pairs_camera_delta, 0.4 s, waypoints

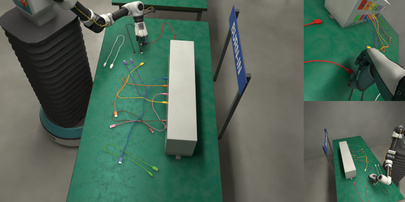R -53 -390 1882, -1 56 83, 27 80 -54, 15, tips 17 26 106, 17 68 108, 6 43 74, -10 40 66, -21 39 60. Base. Camera 1344, 3 -57 -82

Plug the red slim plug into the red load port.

position x=+6 y=+0 z=-1 rotation rx=+2.2 ry=-13.3 rz=-22.8 grip=-1 thumb thumb_x=+0 thumb_y=+1 thumb_z=+0 index index_x=+0 index_y=+0 index_z=+0 middle middle_x=+0 middle_y=+0 middle_z=-1 ring ring_x=+0 ring_y=+0 ring_z=+0 little little_x=+0 little_y=+0 little_z=+0 | base forward=+0 left=+0 turn_left=+0.0
